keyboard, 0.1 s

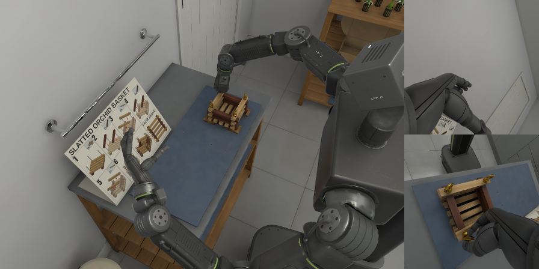R 89 1064 1077, -8 81 59, -8 58 -81, 5, tips 12 25 104, 14 50 105, 5 36 62, -8 34 55, -18 32 50. L -141 684 501, 37 -15 92, 90 30 -31, 81, tips 13 10 103, 18 -89 104, 3 -89 105, -11 -90 102, -24 -88 86. Base. Camera 1195, 0 80 60, 100 0 0

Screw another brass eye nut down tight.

R> a1 k2 e12 j2
